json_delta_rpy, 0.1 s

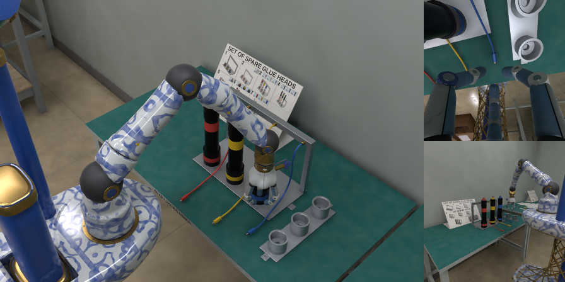R 507 -169 885, -1 1 -100, -68 -74 0, 29, tips 0 -24 146, 19 11 146, -19 11 145. Base. Camera -322 -867 2132, 49 55 -68, 74 -67 0

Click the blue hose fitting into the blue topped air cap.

{"arm": {"position": {"x": -4.5, "y": 1.4, "z": -23.3}, "rotation": {"roll": -0.3, "pitch": 0.0, "yaw": 7.4}, "grip": 0.24}}
